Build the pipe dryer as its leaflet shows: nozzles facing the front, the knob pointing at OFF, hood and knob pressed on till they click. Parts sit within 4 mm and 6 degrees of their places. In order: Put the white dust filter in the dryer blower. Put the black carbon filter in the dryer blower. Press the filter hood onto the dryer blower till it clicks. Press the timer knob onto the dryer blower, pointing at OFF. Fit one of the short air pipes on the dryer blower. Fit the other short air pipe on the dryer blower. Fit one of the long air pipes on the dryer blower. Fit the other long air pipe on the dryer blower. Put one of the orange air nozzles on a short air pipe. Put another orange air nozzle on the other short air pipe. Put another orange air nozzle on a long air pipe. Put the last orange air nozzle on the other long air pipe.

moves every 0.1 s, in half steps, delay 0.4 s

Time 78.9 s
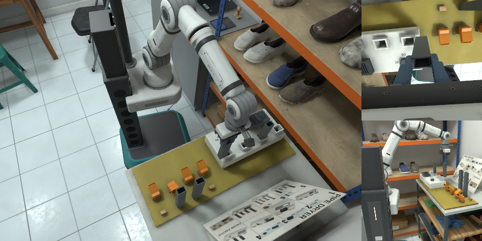C557 R550701358500600499411500454031e502620435

R543516531
R526520519
R510514508
R502506502
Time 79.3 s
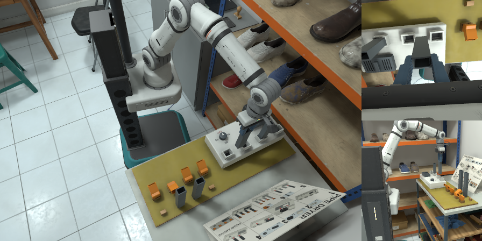C557 R570701371500600499411500454031e511621439

hold
hold
R502504496
R504508494498500500500
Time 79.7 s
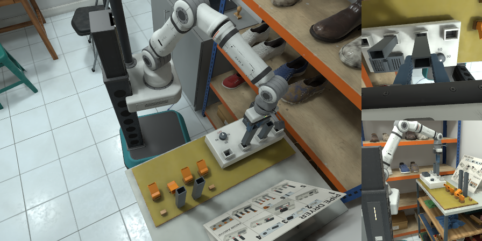C557 R575704374500600499411500454031e513622439

R504510494
R502508498
R500510500
R500514500
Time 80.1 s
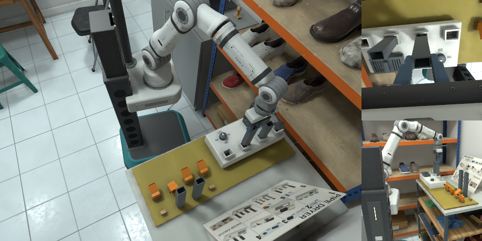C557 R576706374501600499411500454031e513623438

R500518500
R500522498
R500522498
R500520500
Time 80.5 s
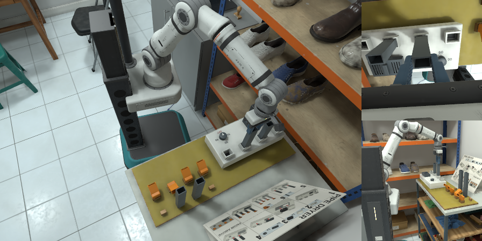C557 R576708373501600499411500454031e514623438

R500516500
R500512498
hold
hold
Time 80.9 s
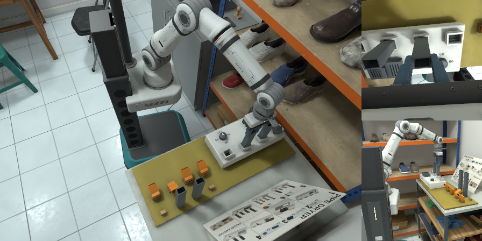C557 R576713373500600499411500454031e515624437

R500500500500500500500
hold
hold
hold
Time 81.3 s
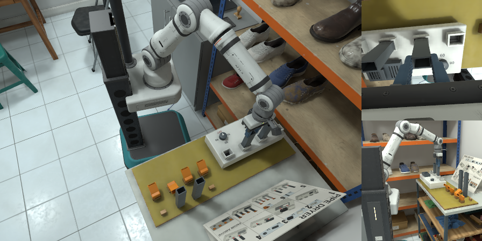C557 R576714373500600499411500454031e515624436

R500500500500500500512
hold
hold
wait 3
R500480500498500500509
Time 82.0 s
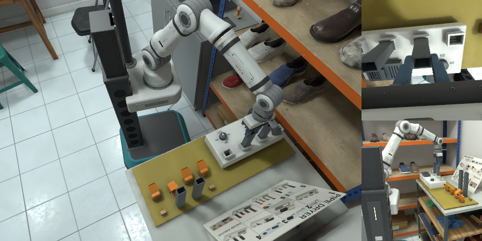C557 R576714373500600499411500454036e515624437

R496460496
R478450480500500500500
R457454457
R439466441
R429480435
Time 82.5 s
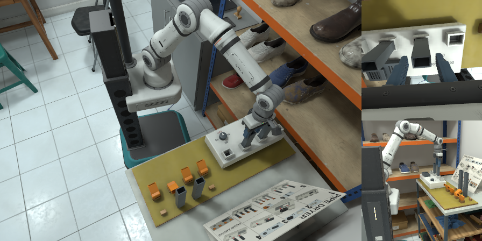C557 R576711373501600498411500454052e514623438

R425490430
R425494428
R425494430
R425496430500500500500
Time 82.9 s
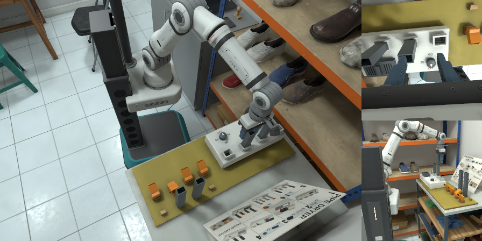C557 R566702364501600498411500454052e509623434

R425496430
R427494429
R427496431
R427500433
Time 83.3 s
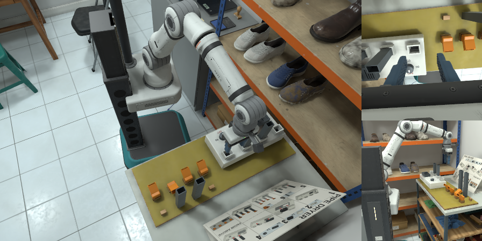C557 R551701350501600499411500454052e505624429

R435506439
R447512449
R463518465
R476520480
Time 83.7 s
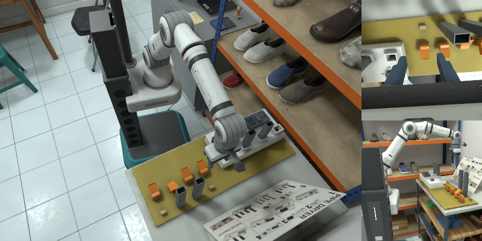C557 R535700335501600499411500454052e500628420

R490512490500500500500
hold
R500500500
hold
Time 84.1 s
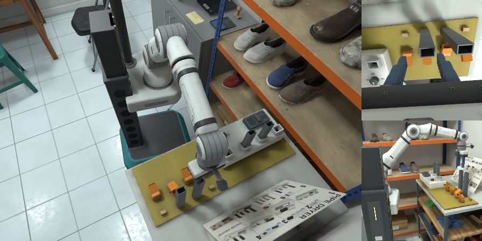C557 R524703324501600499411500454052e496633412

R500502500
R498514502
R498528504500500502500
R498538504
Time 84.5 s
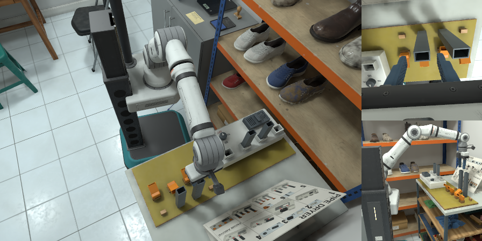C557 R522704322501600499411500454052e496634411

R500542502
R500534502
R500522500
R500512500
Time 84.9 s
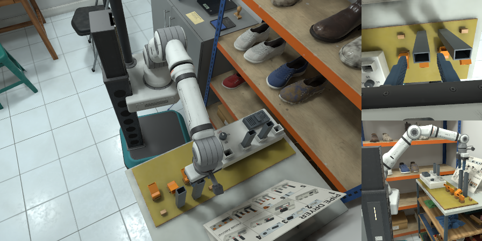C557 R522708323500600499411500454052e496634411

hold
hold
hold
R500500500500500500460
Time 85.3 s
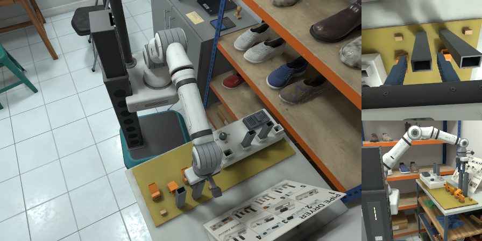C557 R522715323500600499411500454052e496635410

R500500500500500500460
R500500500500500500460
R500500500500500500460
R500500500500500500466
hold
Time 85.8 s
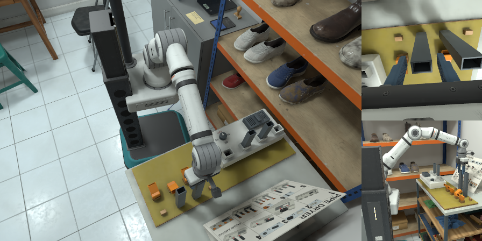C557 R522715323500600499411500454048e496635410

R500488500
R500466500
R504440504
R514422510
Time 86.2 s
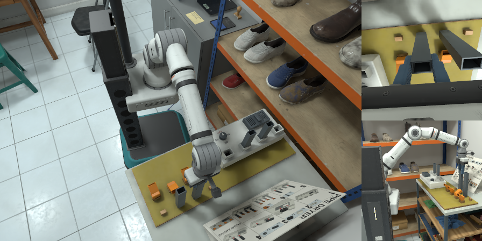C557 R522715323500600499411500454032e496635410

R530416523
R549424539
R565434549
R573440553
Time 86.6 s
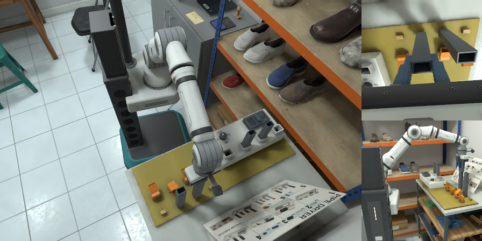C557 R522706323500600499411500454031e496633412

R573444555
R573446555
R573446555
R575448556
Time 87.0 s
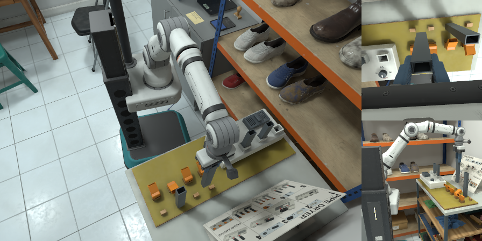C557 R532692331500600499411499454031e499629418

R575448558
R575448558
R575454558
R577460560
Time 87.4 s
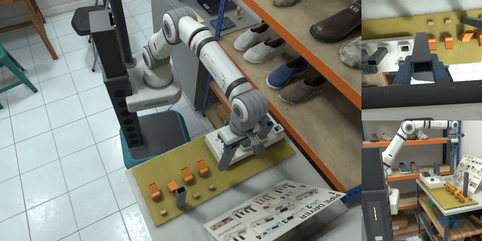C557 R550679344500600499411499454031e506626426

R581466562
R583472562
R583480564
R583488564
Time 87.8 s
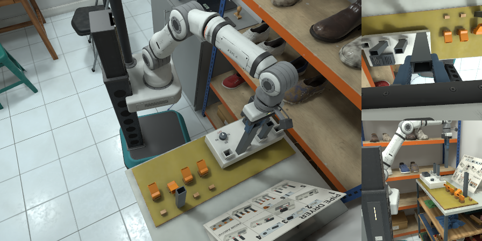C557 R566668357500600499411499454031e512626431

R585496564
R585506564
R583520564
R577534562
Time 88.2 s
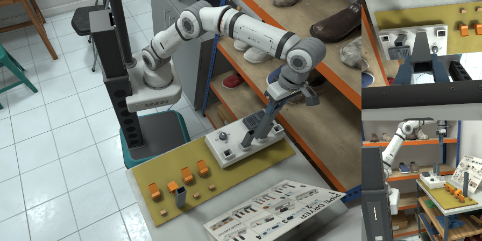C557 R584663371500600499411499454031e521629434

R567554551
R555576541
R541582531
R528576523
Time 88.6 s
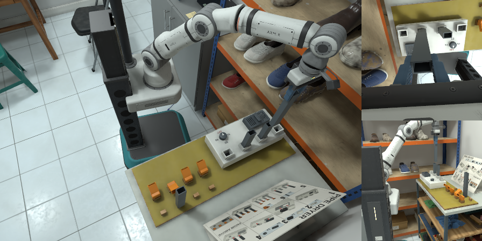C557 R602665385500600499411499454031e531633438

R516562514
R508548508
R504530504
hold
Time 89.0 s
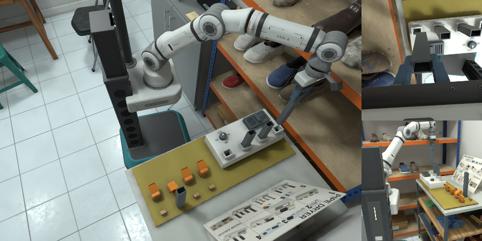C557 R613679393500600499411499454031e535634441

R500502500
hold
hold
R500502496
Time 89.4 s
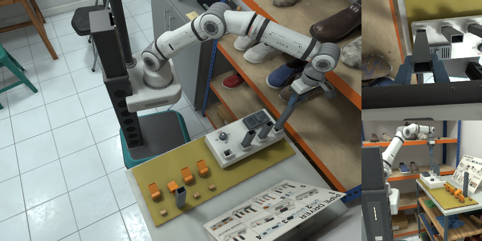C557 R615691395500600499411500454031e535635442

R502506494
R502508496
R502508498
R500510500
R500514500
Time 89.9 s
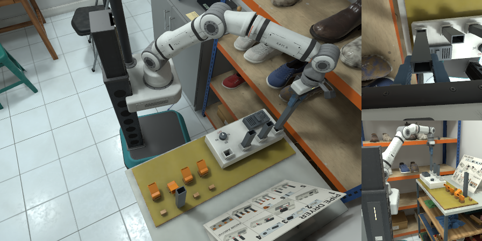C557 R615691395500600499411500454031e536635442

R500516500
R498520500
R498524500
R500522500
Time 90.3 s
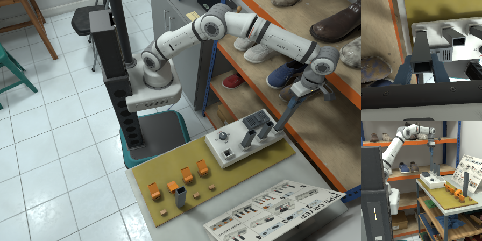C557 R616693394500600499411500454031e536635442

R500516500
R500510500
hold
hold
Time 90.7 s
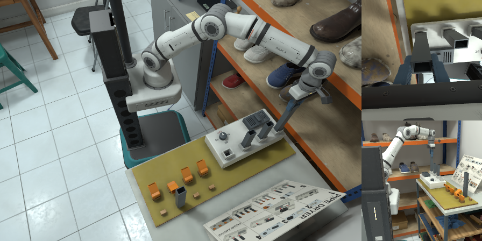C557 R616698394500600499411500454031e536635442

R500502500500500500512
hold
hold
hold
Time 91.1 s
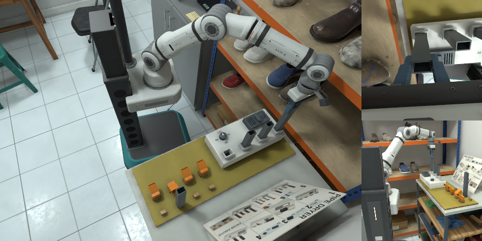C557 R616700394500600499411500454031e536635442

hold
hold
hold
hold
R500476500500500500509
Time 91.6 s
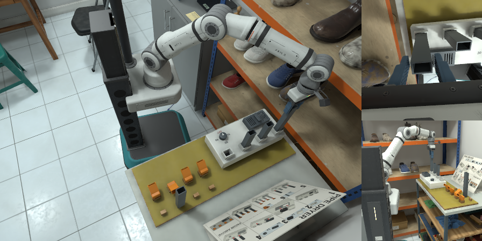C557 R616700394500600499411500454043e536636442

R496452498
R480440486
R459444471
R435464453
R417486440
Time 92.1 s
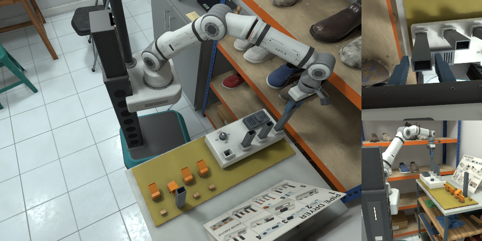C557 R616695394500600499411500454052e536635442

R411502434
R411508434
R411510436
R411510436
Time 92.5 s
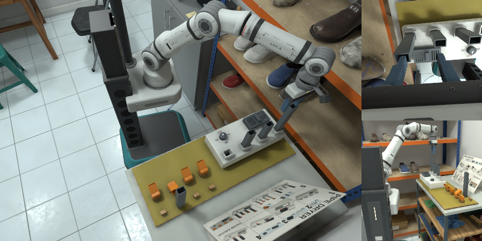C557 R605687386500600499411500454052e531632440

R411510436
R411510436
R413510436
R413510436
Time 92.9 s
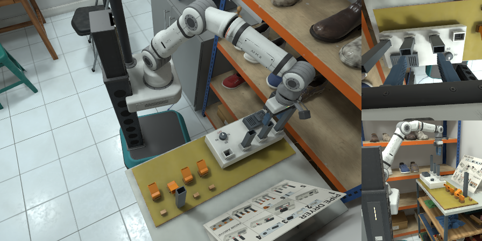C557 R583689370501600499411500454052e518626436

R411510436
R411510434
R411512434
R413512436500500500500
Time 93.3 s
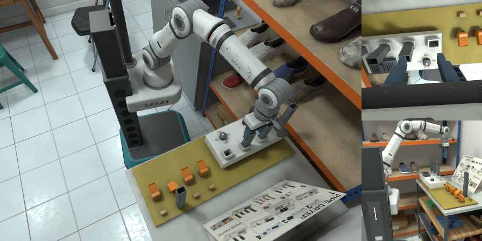C557 R567691358501600499411500454052e511625432

R411512436
R411510436
R411510436
R413512436
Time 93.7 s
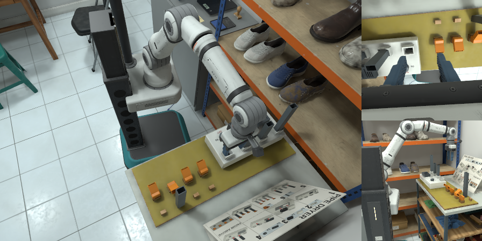C557 R547694344501600499411500454052e504625426

R413512434
R413516436
R423520444
R437522455
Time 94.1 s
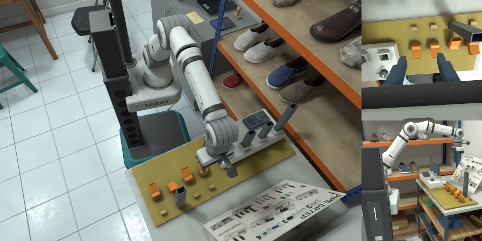C557 R526697328501600500411500454052e496630416

R459524469
R474524481
R490516492
R498506498
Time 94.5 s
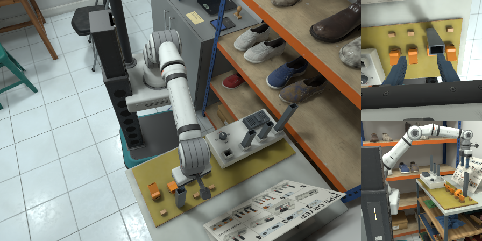C557 R509701316501600500411500454052e491637407

hold
hold
R498512506
R496528510
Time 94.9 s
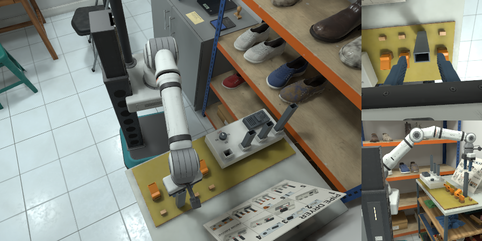C557 R506704313500600500411500454052e489639404

R496538506
R498542502
R500536500
R500524500
R500512502
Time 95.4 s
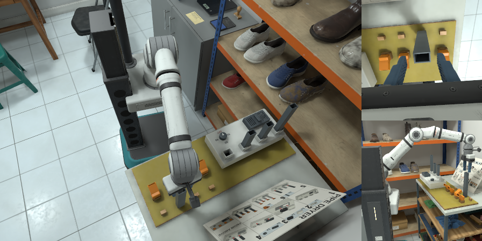C557 R505708314500600499411500454052e489638405

hold
hold
R500498500500500500460
R500498500500500500460
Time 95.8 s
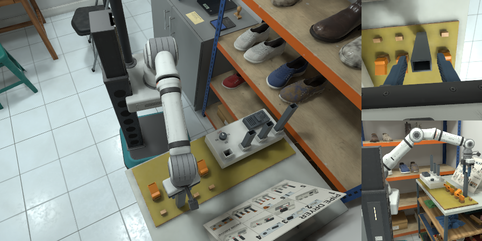C557 R505715314500600499411500454052e489639404

R500500500500500500460
R500500500500500500460
R500500500500500500460
R500500500500500500467
R500496500
